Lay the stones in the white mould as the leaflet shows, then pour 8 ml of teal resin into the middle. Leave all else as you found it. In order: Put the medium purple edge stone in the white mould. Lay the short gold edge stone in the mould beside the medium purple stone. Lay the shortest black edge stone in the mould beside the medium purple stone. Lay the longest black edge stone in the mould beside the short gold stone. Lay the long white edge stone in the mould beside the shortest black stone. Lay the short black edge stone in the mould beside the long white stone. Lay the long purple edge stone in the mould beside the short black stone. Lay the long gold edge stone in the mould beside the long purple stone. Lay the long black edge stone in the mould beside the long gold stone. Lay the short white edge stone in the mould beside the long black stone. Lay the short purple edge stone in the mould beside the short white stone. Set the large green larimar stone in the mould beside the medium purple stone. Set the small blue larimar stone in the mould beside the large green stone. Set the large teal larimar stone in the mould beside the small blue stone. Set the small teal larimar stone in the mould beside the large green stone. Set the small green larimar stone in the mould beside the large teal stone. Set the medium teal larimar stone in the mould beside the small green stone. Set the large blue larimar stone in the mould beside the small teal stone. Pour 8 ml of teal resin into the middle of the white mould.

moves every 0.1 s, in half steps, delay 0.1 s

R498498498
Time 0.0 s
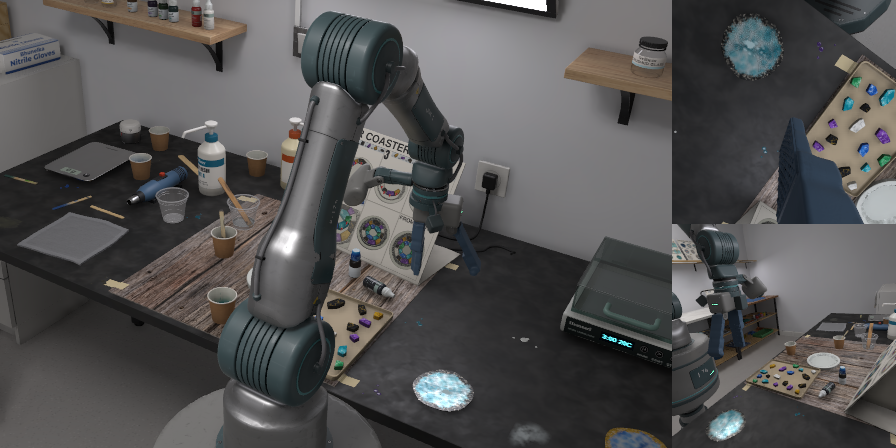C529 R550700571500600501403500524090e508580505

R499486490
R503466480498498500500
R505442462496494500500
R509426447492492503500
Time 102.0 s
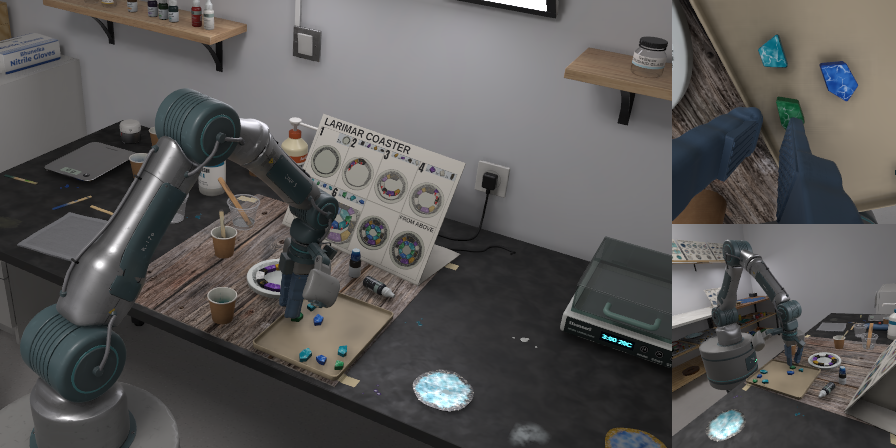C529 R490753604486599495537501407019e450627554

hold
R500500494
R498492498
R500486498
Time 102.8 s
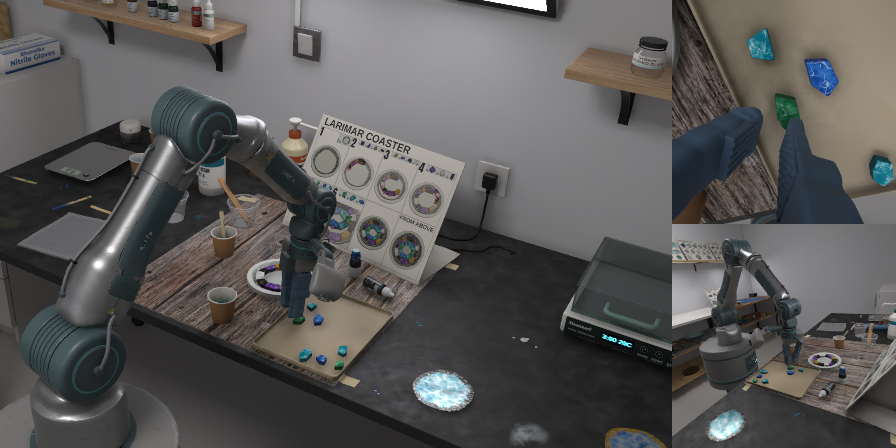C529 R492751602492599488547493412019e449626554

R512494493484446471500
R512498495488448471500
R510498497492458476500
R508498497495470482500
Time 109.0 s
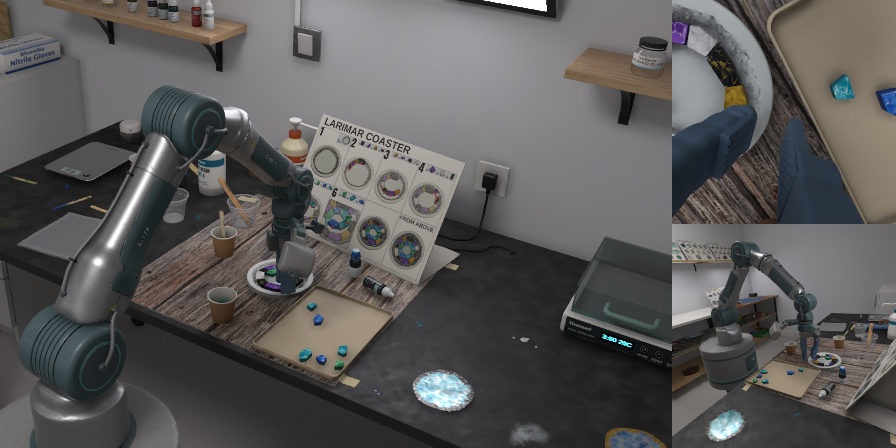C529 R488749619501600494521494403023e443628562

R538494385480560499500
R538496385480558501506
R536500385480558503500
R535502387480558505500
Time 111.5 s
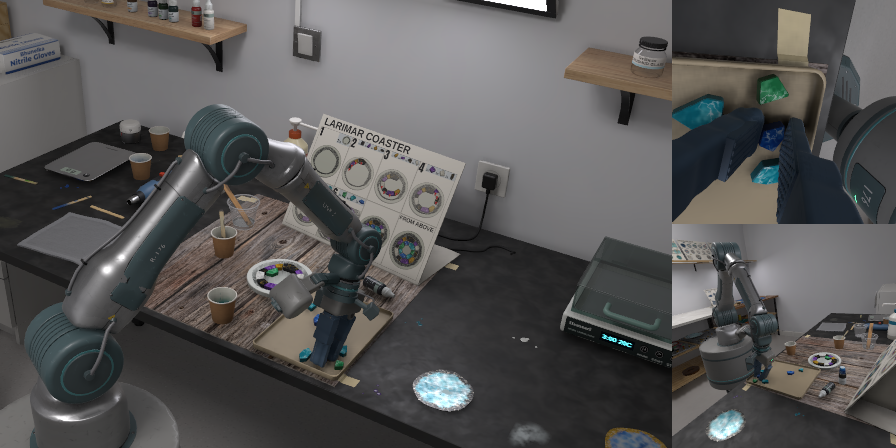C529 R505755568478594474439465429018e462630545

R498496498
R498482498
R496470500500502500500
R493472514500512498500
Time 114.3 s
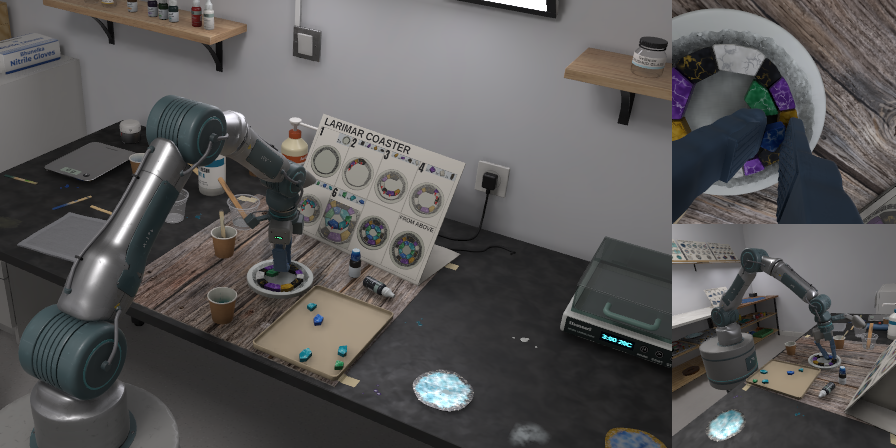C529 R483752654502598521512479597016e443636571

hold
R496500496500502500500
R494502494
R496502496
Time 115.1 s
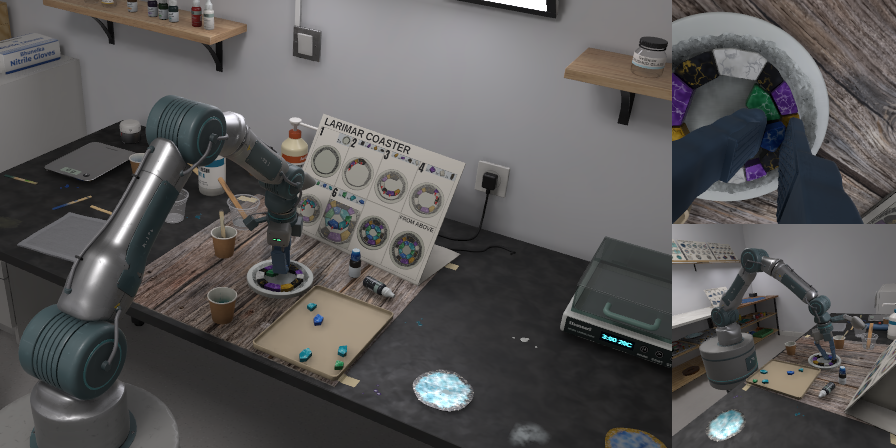C529 R483753654502598521512479597016e442636572

R498496498
R498486498
R498474496
R501474482502492500500
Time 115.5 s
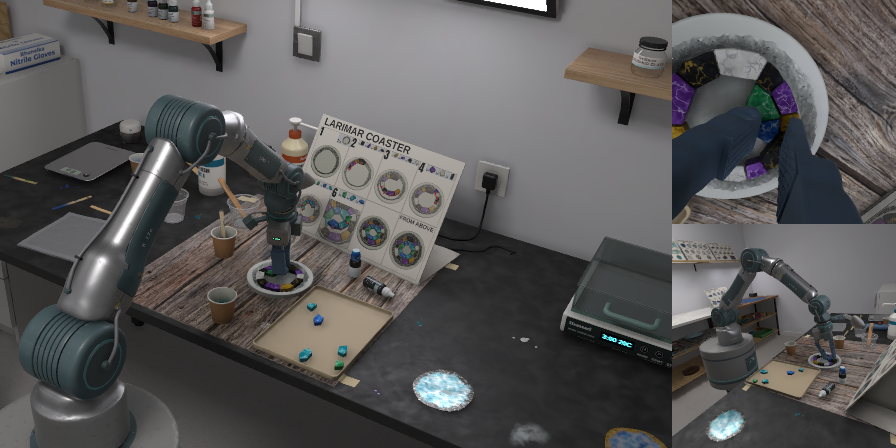C529 R483752654503598521512479597020e442636571

R506482464502484500500
R510488439504476502500
R513490419504466502500
R517490401504458502500
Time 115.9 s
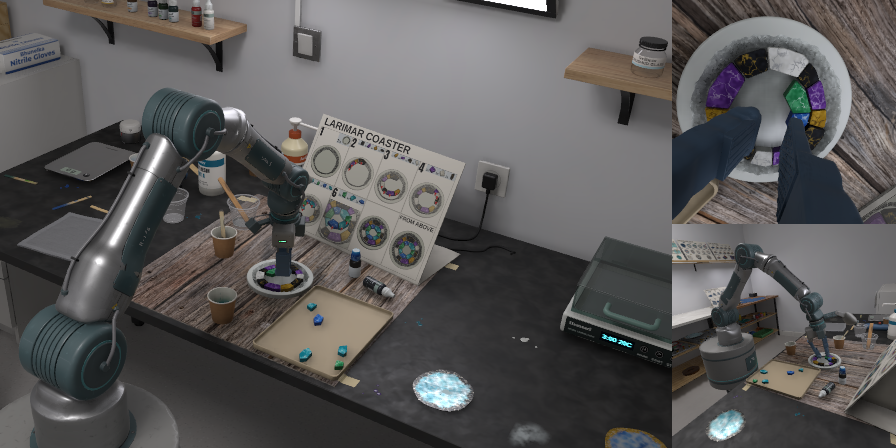C529 R484748644500597523498477597020e442631565

R519492389504452502500
R520494382506450502500
R520496382506450504500
R518498385504450504500
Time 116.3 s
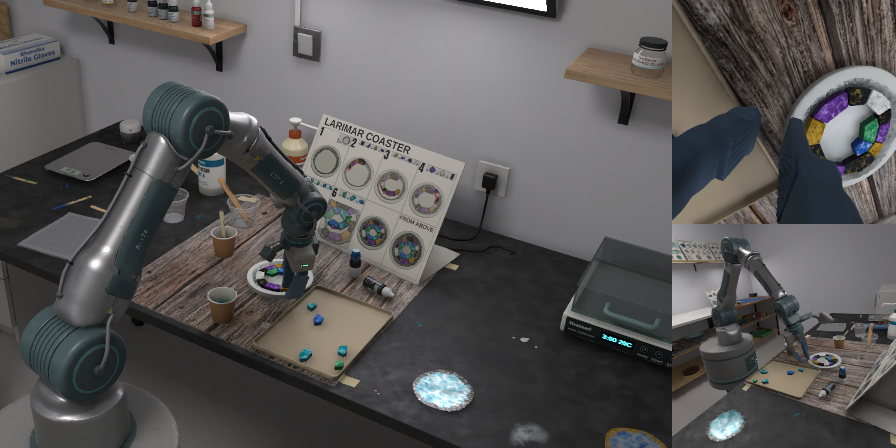C529 R489747620491596526464472589020e446623552

R518500385502450504500
R518502383502450504500
R520504384502450504500
R517506397500456504500
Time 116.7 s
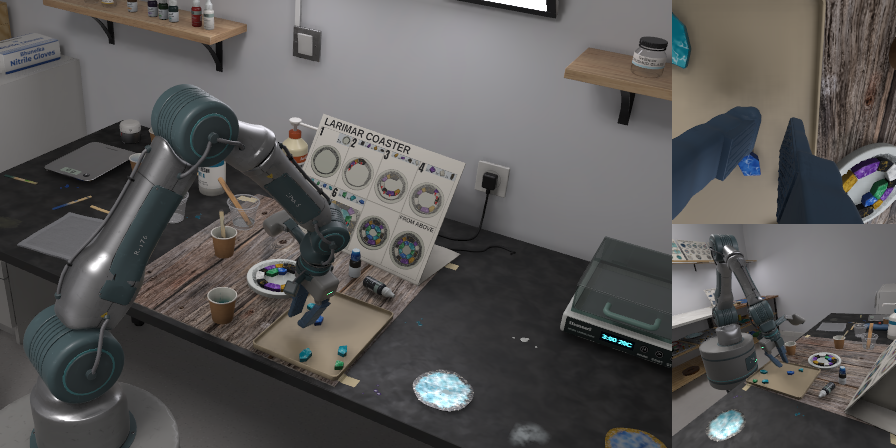C529 R493748595479595524435468569020e451620541

R514508415500464504500
R510508435498472504500
R507506451498478502500
R504504470498486502500
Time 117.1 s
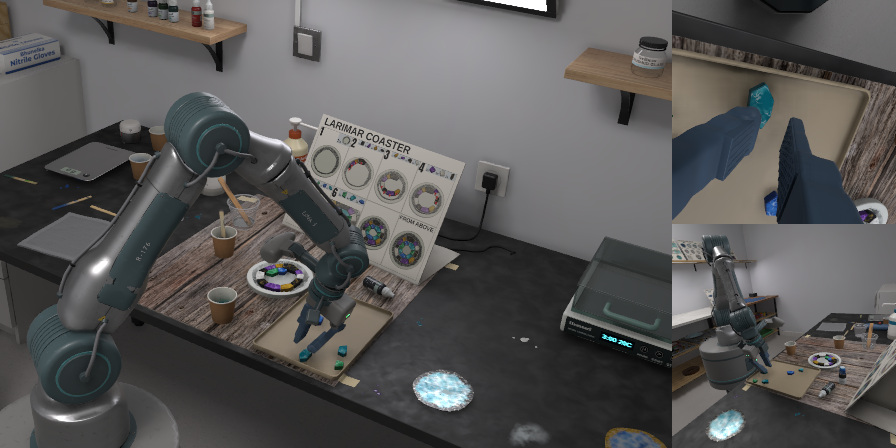C529 R497750578471594519420466550020e456621534

R501502482
R499500492498498500500
hold
hold
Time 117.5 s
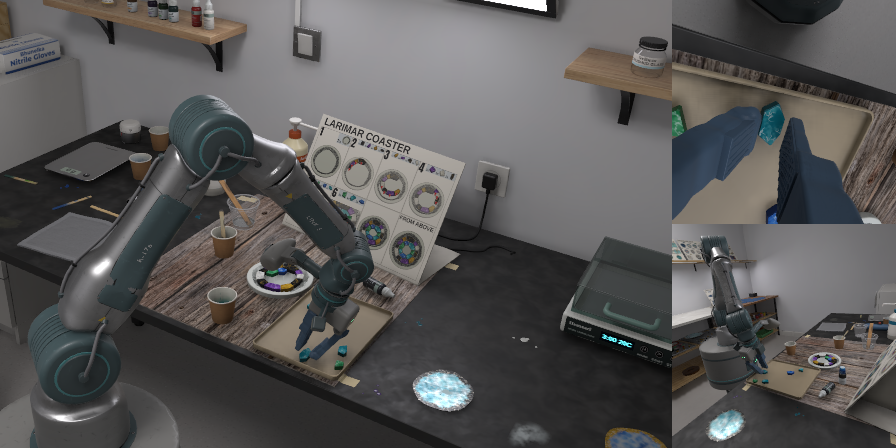C529 R497751575470594517418465546020e458622533

R494506502
R492514503
R492516503
R496512500
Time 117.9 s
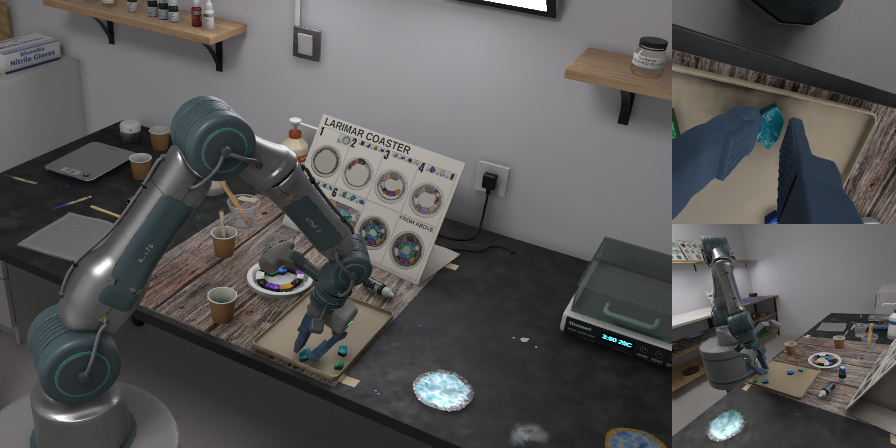C529 R496753575470594517418465546020e459623534

R498508498
hold
R498500498
R498500498500500498495
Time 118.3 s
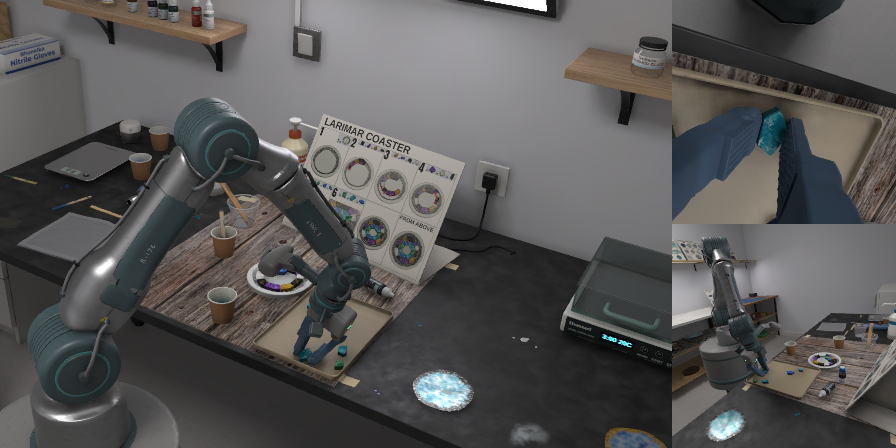C529 R496755575470594517418466546020e460623535

hold
hold
hold
R498496498
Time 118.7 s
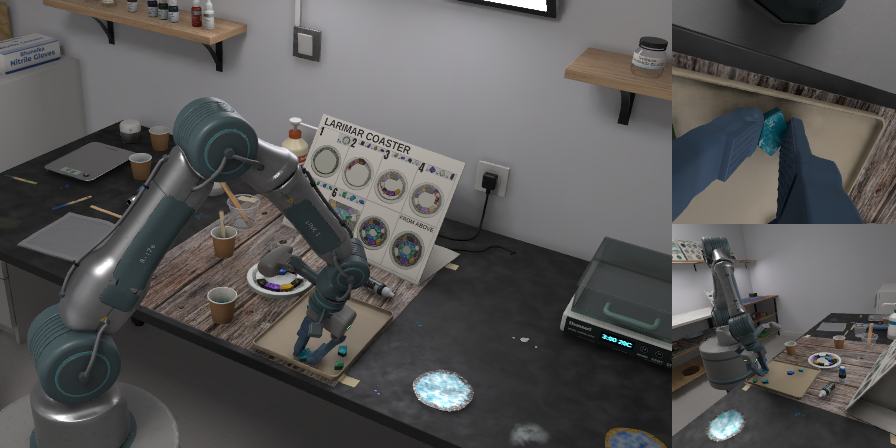C529 R496755575470594517418466546018e459623535

R498482498
R498470502500502500500
R497472512500512500500
R496482526500524500500
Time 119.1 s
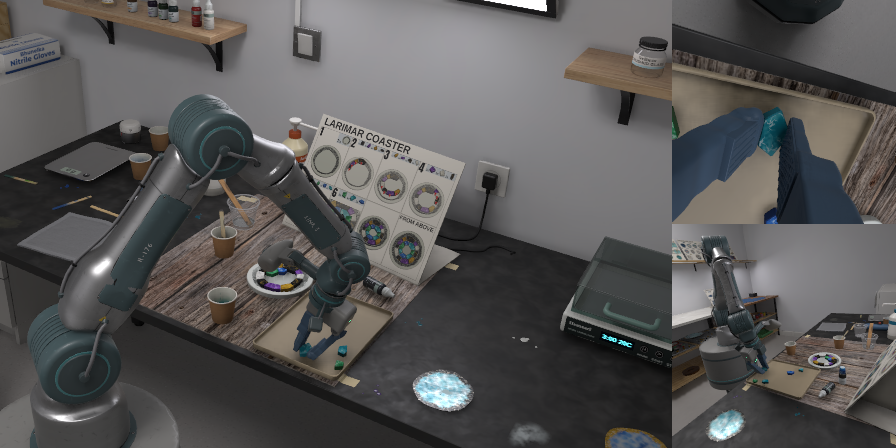C529 R496751576471594517419466548018e458622534

R495488546500540500500
R492490563500554500500
R491492577502566498500
R492492587502576498500
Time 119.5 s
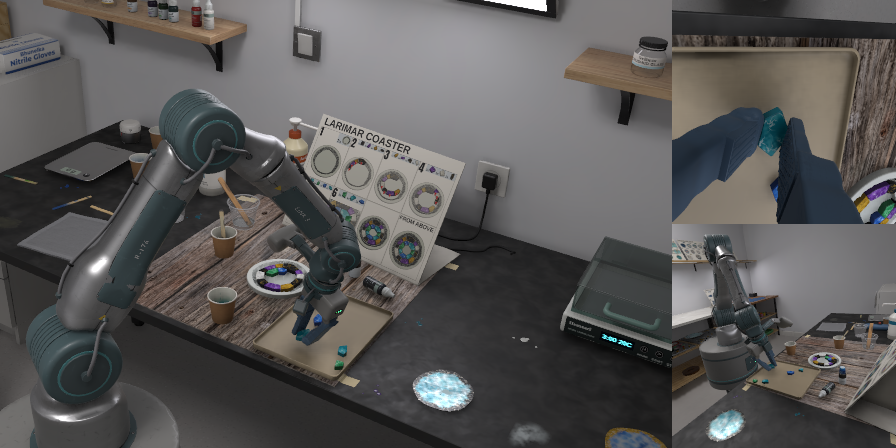C529 R495749587477594525440466572018e454620535

R492492591502580498500
R492494591502580498500
R492494587502576498500
R491496583502572498500
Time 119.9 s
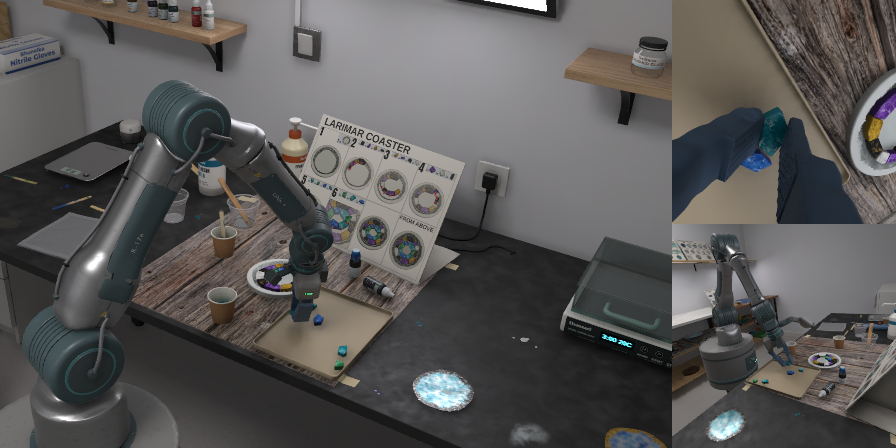C529 R494749607496594533491467594018e448619541

R493498577502566496500
R495498569502560496500
R494498563502556498500
R494500561500554498500
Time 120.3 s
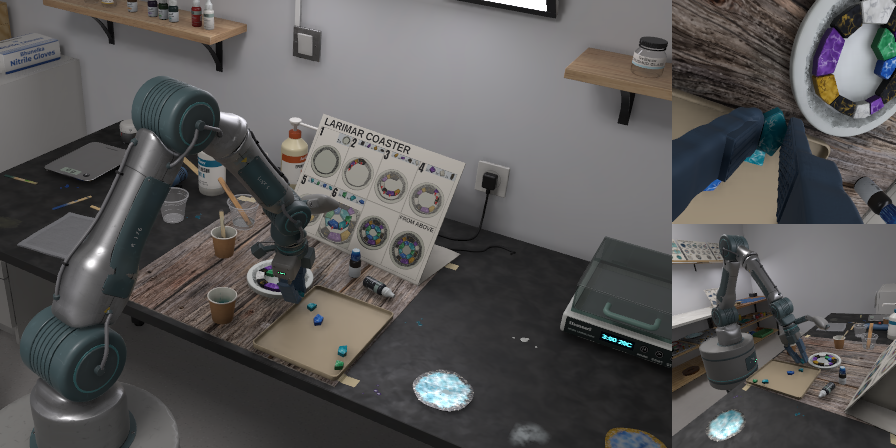C529 R493749623512594531535466587018e442620549

R494500561500554498500
R494502561500554498500
R494502561500554498500
R494504561502554498500
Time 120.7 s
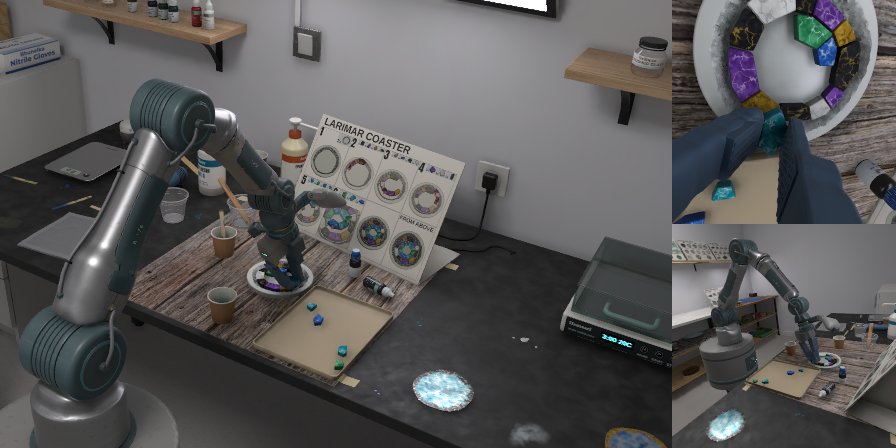C529 R491750636524594523567467567018e439625559

R495504550502546498500
R496504536500534498500
R497502520500522500500
R497500510502512500500
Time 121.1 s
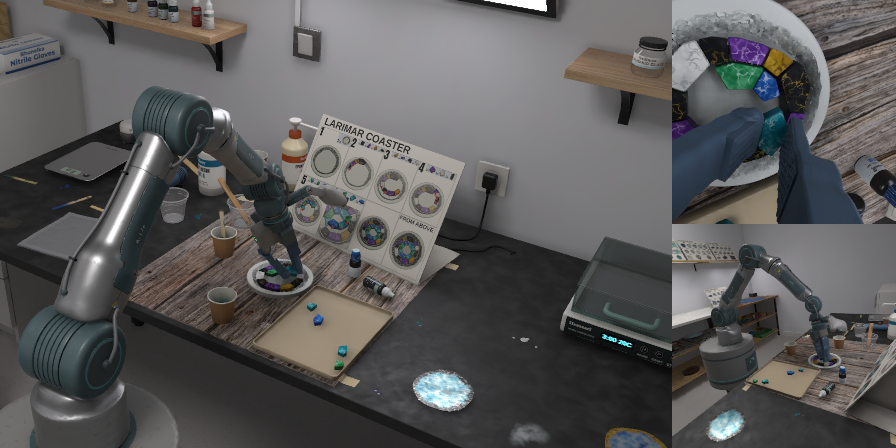C529 R491751647530594515584466543018e437631569

R496498504
R498498500
hold
hold
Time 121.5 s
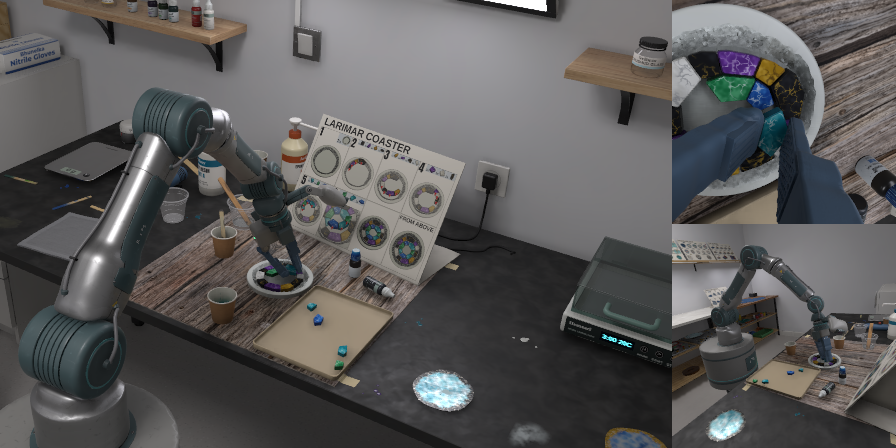C529 R491751648531594515585466540018e437632570

hold
hold
R500498500493504513500
R500500502486506525500
R500500502489504521500
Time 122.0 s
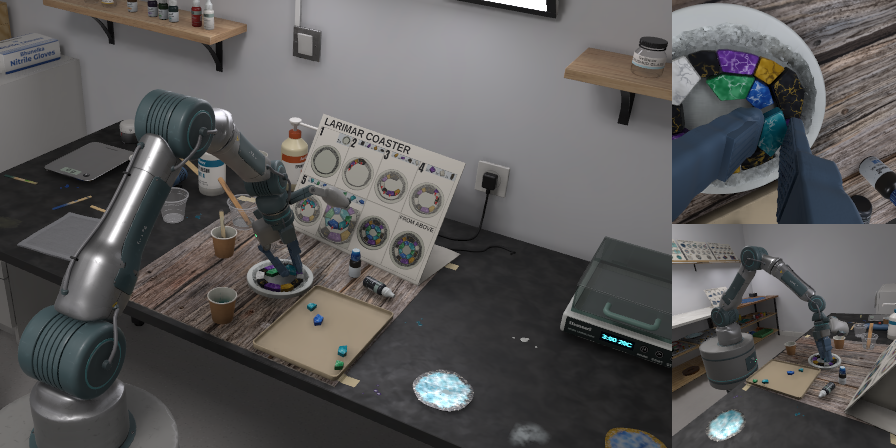C529 R491751648525596511588473540018e438633571

R498500500
R498500498
R498504498
R500504498
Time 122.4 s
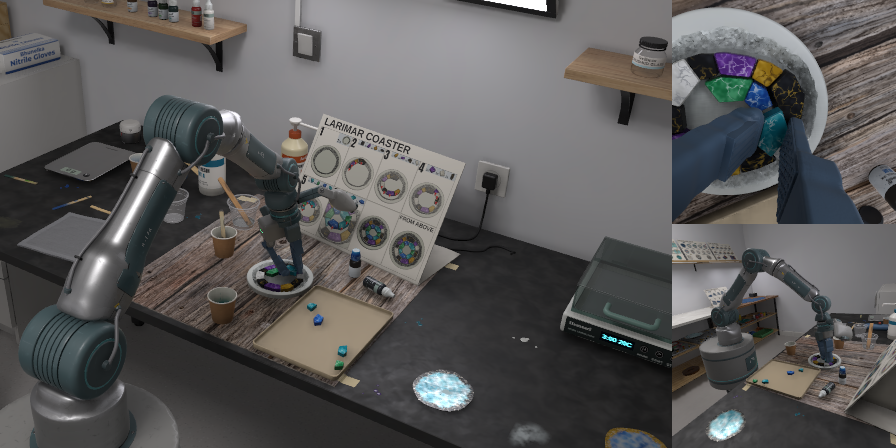C529 R491752648519598508589479540018e441636573

R500502498500500500515
R498498498500500500504
R498496500
R498486500
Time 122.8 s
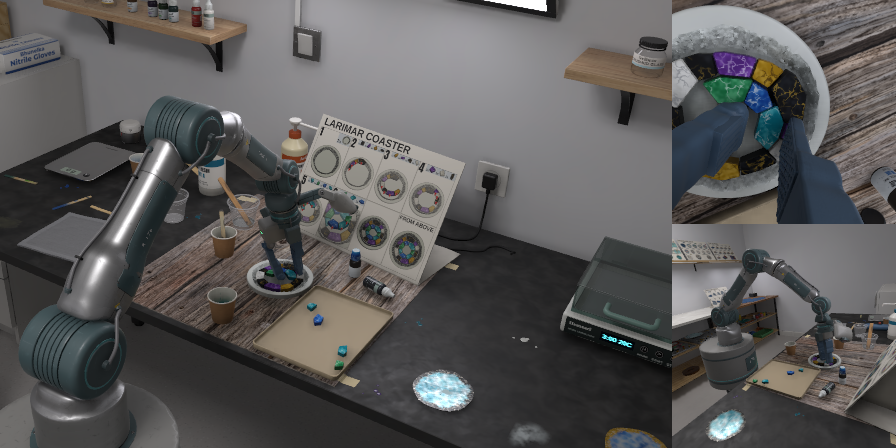C529 R491753648519598508589480540033e441637573

R500474498500498500500
R501474492502486500500
R505484484502472498494
R508490475502456498500
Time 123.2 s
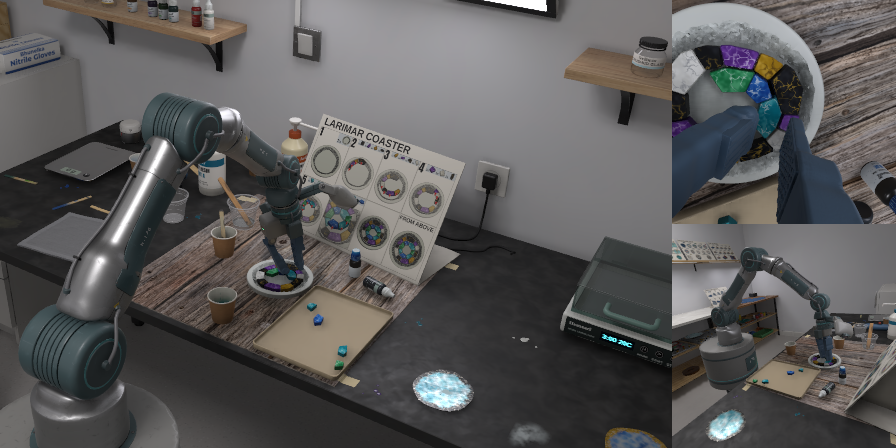C529 R491749647519598510586479546018e441635571

R510490469502442498500
R513490461504430498500
R515492457506422498500
R517494457506420498500
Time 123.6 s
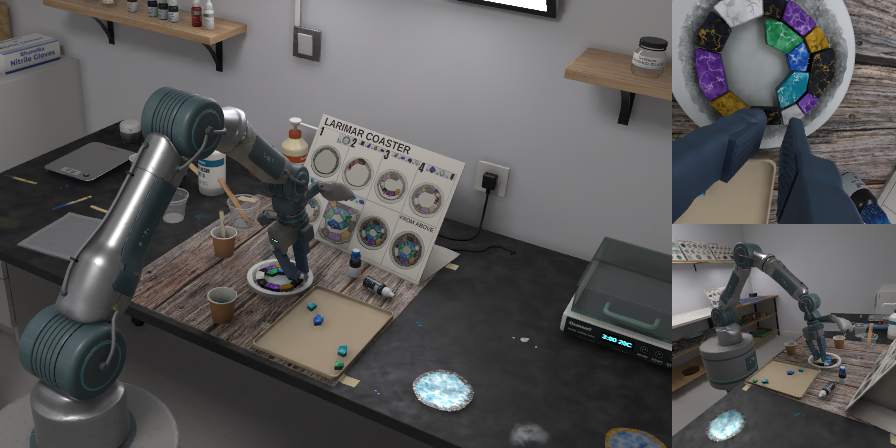C529 R494748640514597519556476579016e442630564

R517496459506420500500
R515498459506420502500
R515500457506418502500
R515502457506416502500
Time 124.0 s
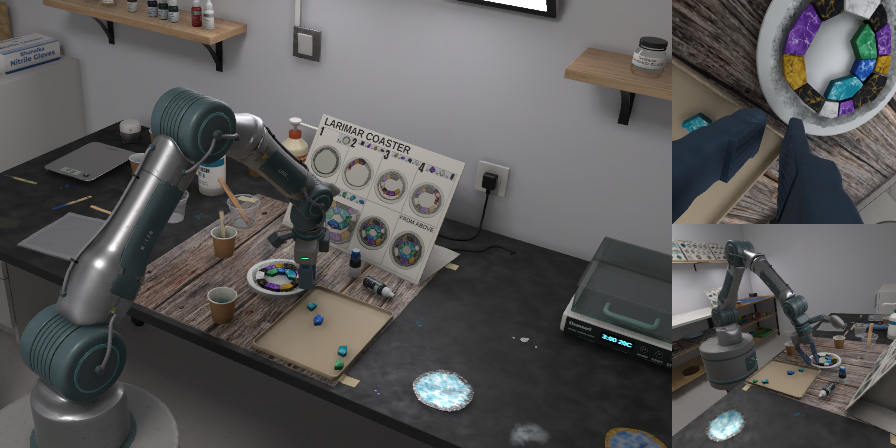C529 R498748631501596528501472596016e448627557

R517504457506414502500
R515506459504420504500
R514506463504432504500
R508506471502446504500
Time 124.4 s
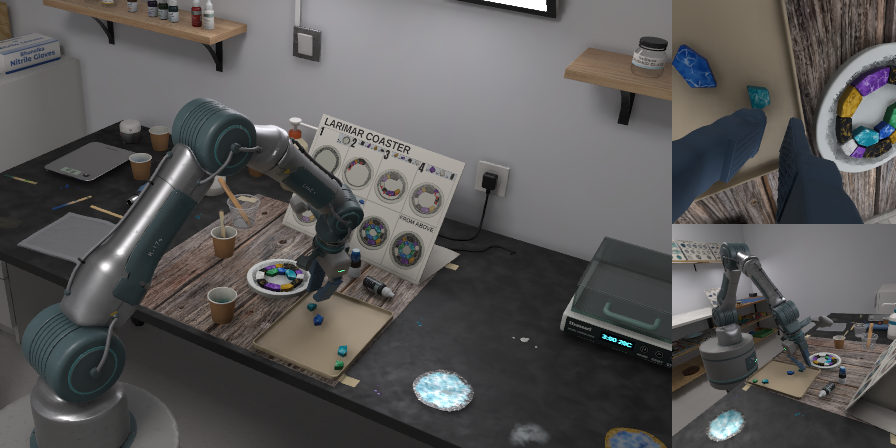C529 R502749622482595527446468578016e456630553

R507504478502460502500
R503504486500474502500
R501502490500486502500
R500502494500492500500
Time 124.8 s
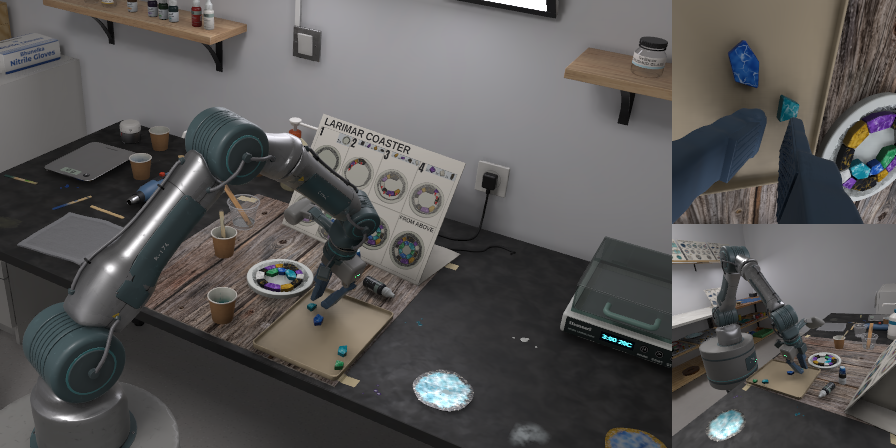C529 R504751618474594522428466560016e461634554

hold
hold
R496494498498500500540
R494476494496500500540
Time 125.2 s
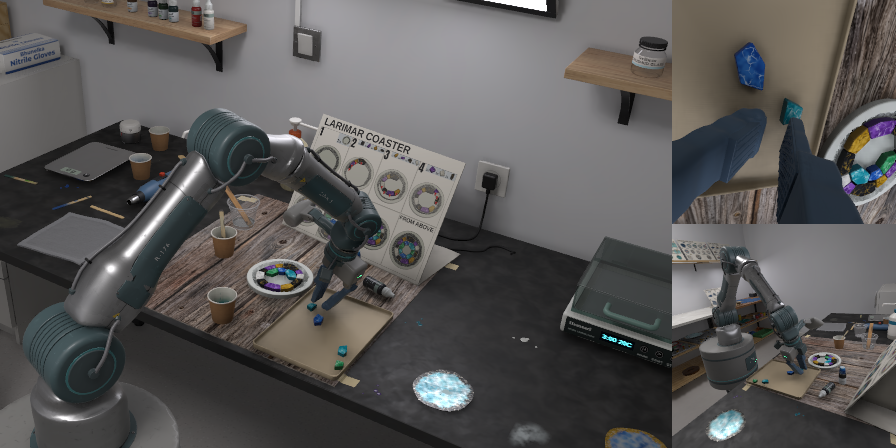C529 R504751618474594521426466559016e462635554

R489452491494498498540
R481426483488498499540
R474408478484496497535
R470392474480496497500
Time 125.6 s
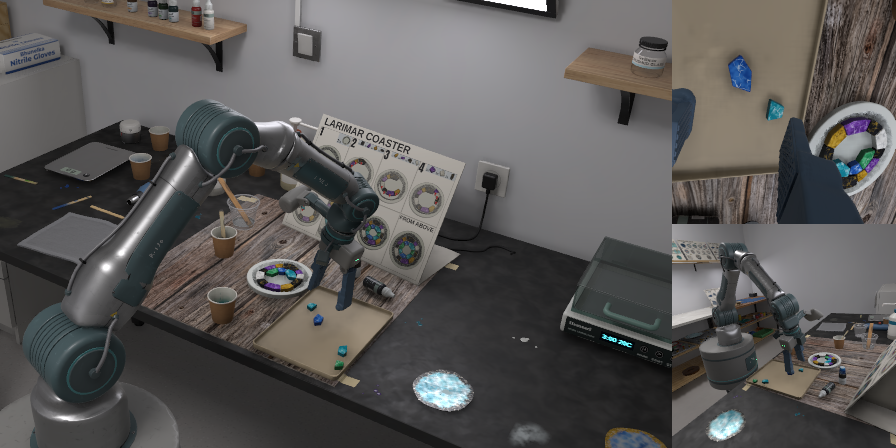C529 R501740615474595515426471560078e458630552

R466382472476496498500
R464380470474496498500
R464382470474496498500
R466384468474496500500
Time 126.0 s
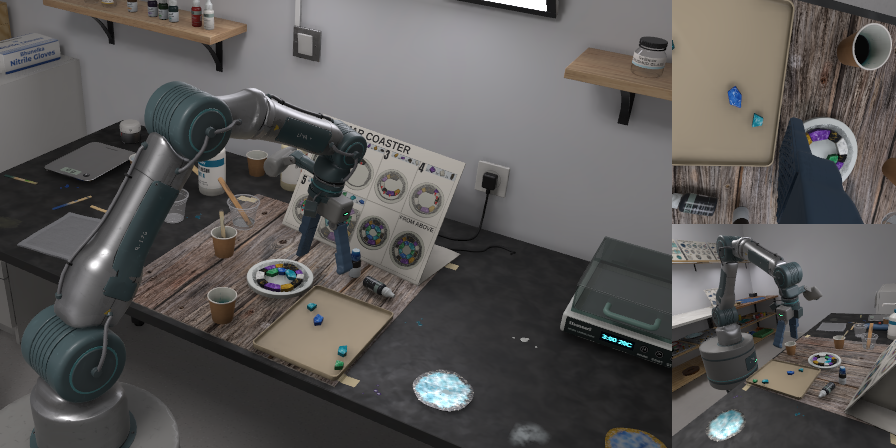C529 R494715609477597498423483562090e447622547

R466390468474498500500
R468404472476498500500
R472420478480498499500
R479442483484500499500
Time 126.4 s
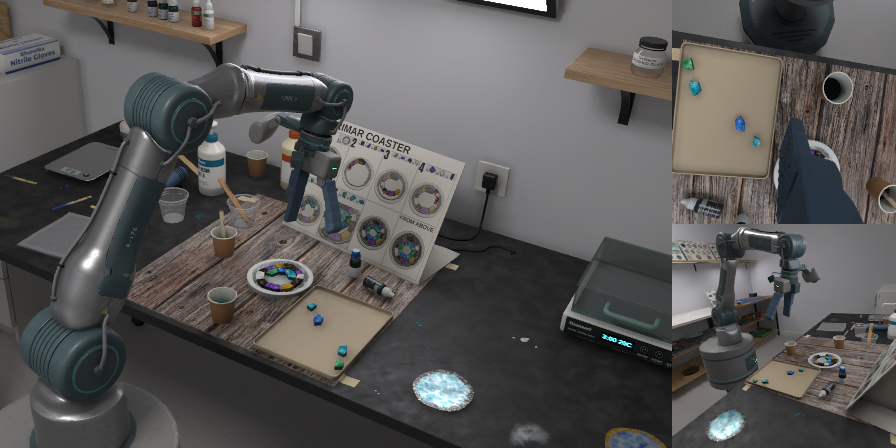C529 R488693603478596481422495563090e440618545

R483460487488500501500
R489476491492500501500
R493488492
R494494496
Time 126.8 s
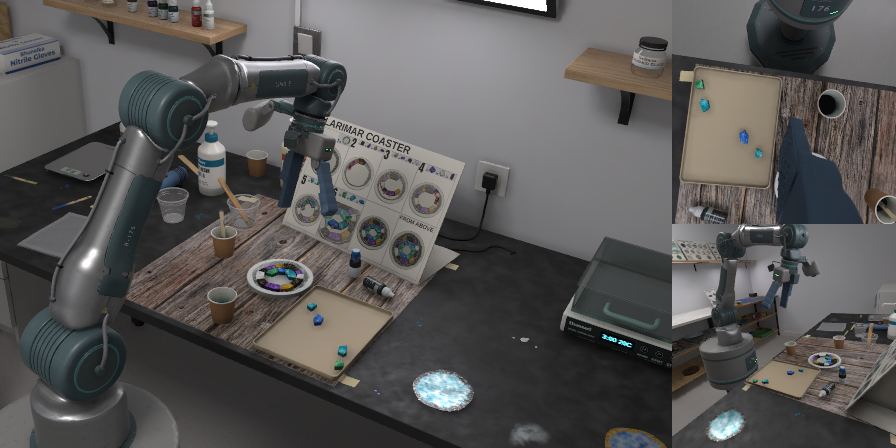C529 R485686601479594474422500563090e438617545

R496496498
hold
R498498498
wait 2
R502510502502498500460
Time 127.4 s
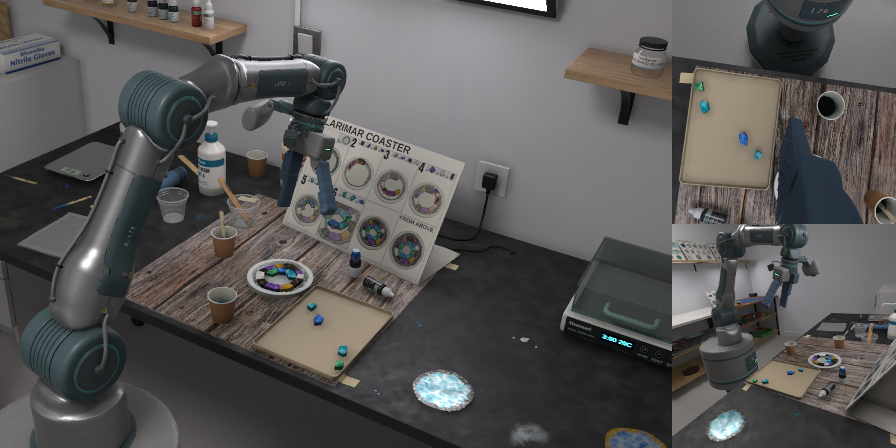C529 R485686601479594474422500563090e438617545

R507526508506498502460
R511546513512498503460
R515566519518500501460
R522586523522500501460
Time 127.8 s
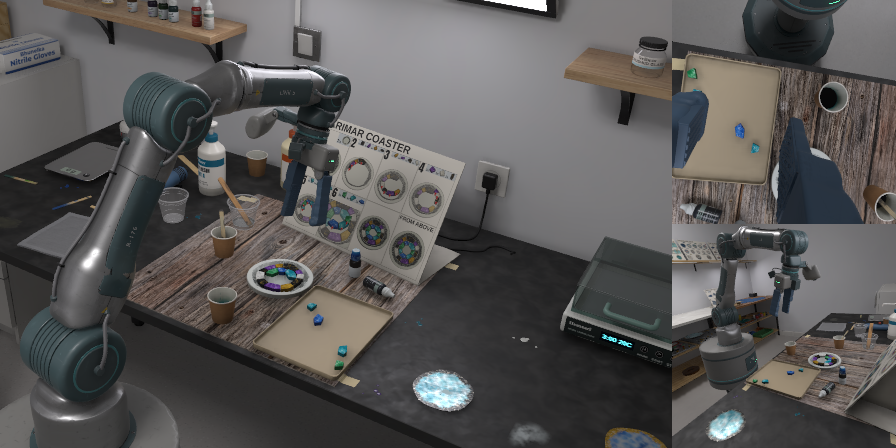C529 R487694603477595479421495562045e440618546

R524598524524500502474
R524606526526500502500
R524610528526500502500
R524614526526500502500
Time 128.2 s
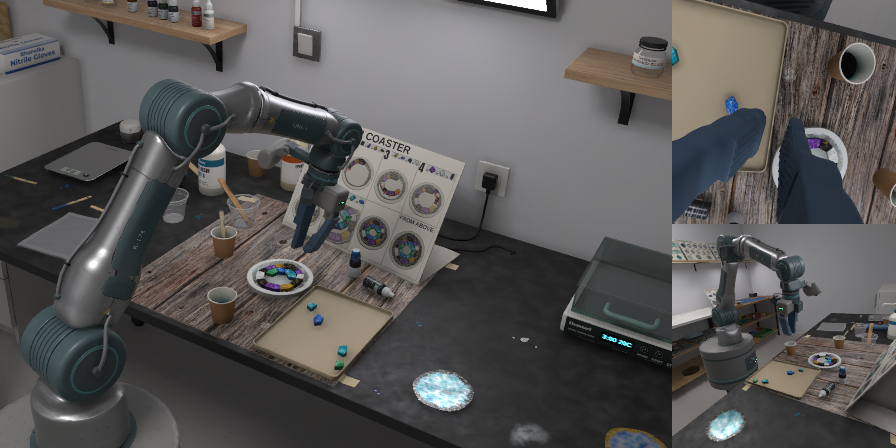C529 R493716609475597496422482560016e445621547

R526614526526502502500
R522602523522502503500
R517588521518502501500
R513568515514502499500
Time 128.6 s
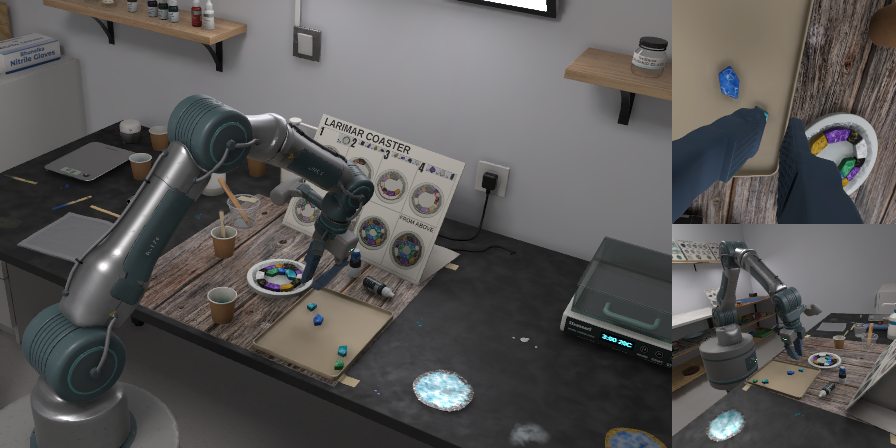C529 R498740615472595512423470556016e455628552

R509550509512502499500
R504532506508502499500
R502518502504502500500
R500506500
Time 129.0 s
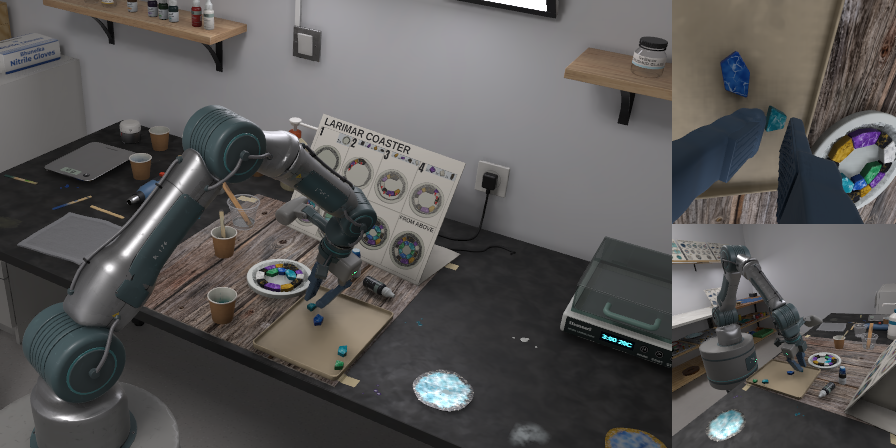C529 R501750617472594519424466555016e460634554

R498500500502500500500
hold
hold
R492504503
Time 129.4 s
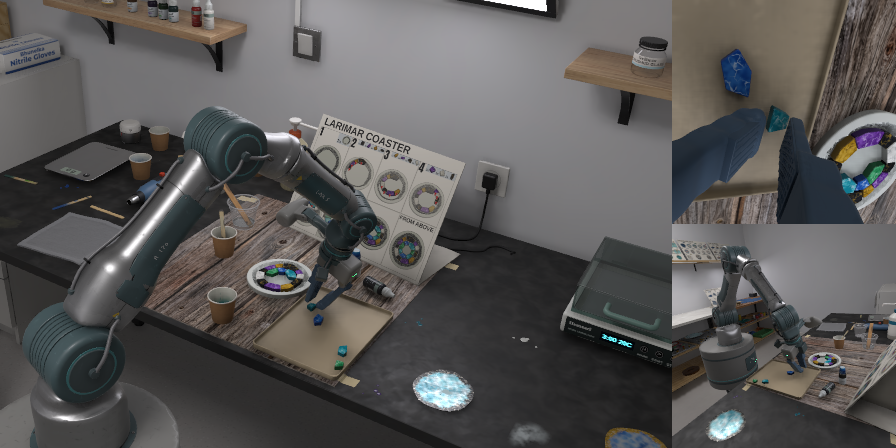C529 R501751617472594520424466555016e461634554

R486512507
R490514507
R496512502
R498508498
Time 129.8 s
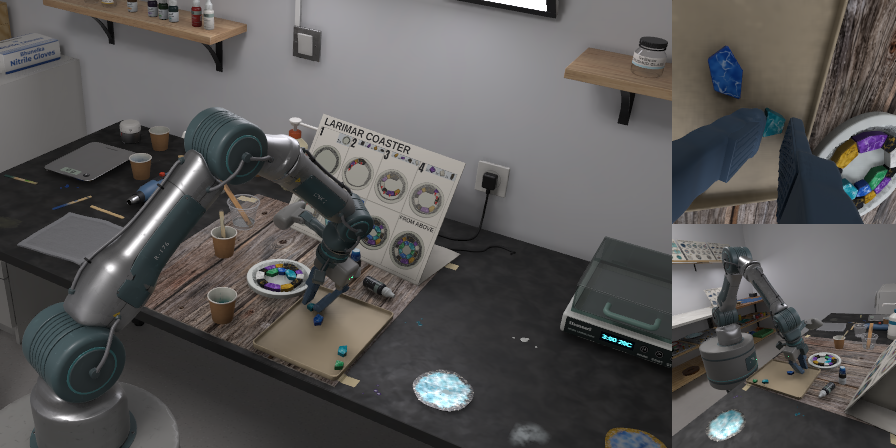C529 R499754619472594520424466555016e461635555

R498504498
hold
R498498500500498500494
hold
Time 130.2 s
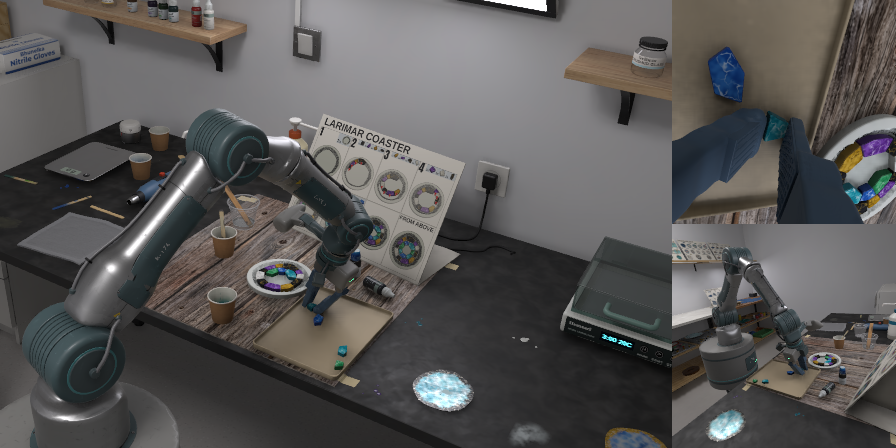C529 R499755619472594520424466555016e461636556

hold
R498498498500500500505
R498494498
R498482498
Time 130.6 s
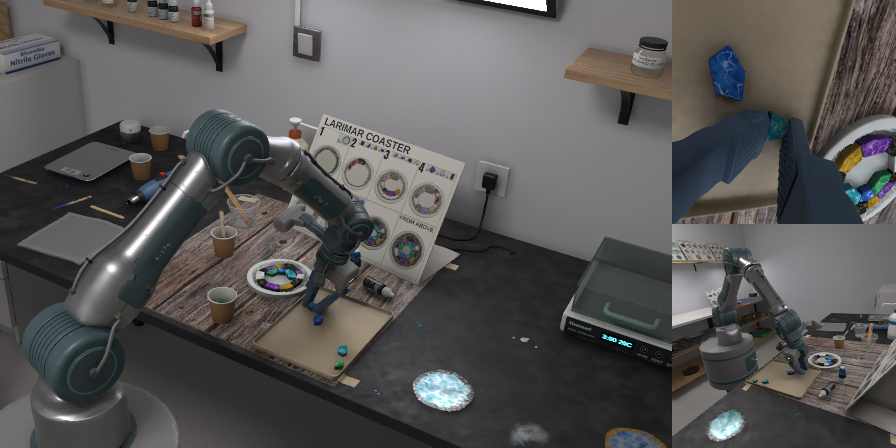C529 R499755619472594519423466554014e462636556

R498470498500502498500
R494472502500512496500
R490482507498526496500
R485488513496542496500
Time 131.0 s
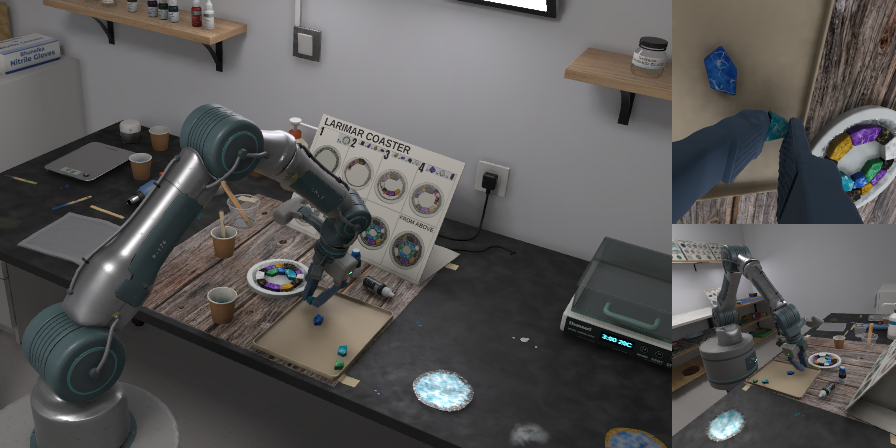C529 R499751619475594521426467559014e459633555

R481492517494554494500
R477492522491566493500
R476492524487576491500
R474490524487580493500
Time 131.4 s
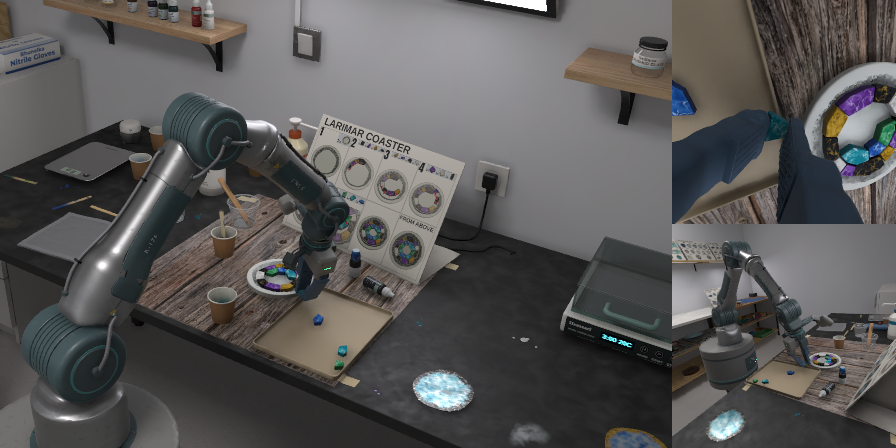C529 R495749623488597523459474587014e453628554

R474492526488580495500
R476496524486580499500
R476498526486582501500
R474498526488582501500
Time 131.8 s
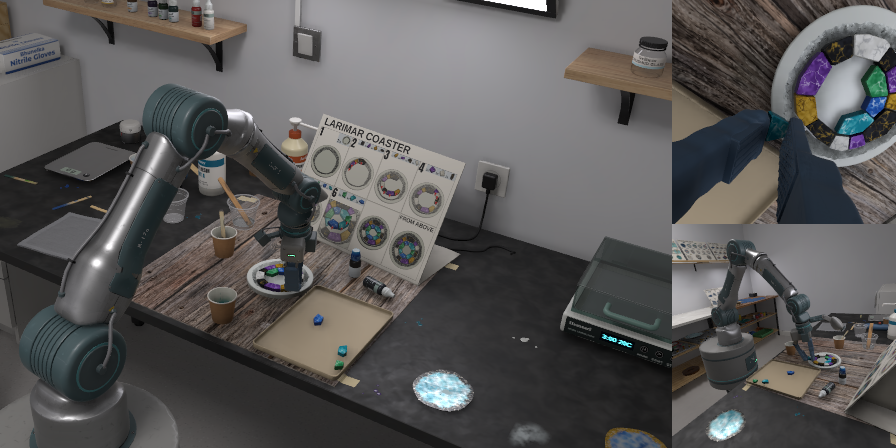C529 R490749629502599515517485597014e445626558

R474498526488580503500
R474500524488580505500
R476502524488580507500
R474502526491580509500
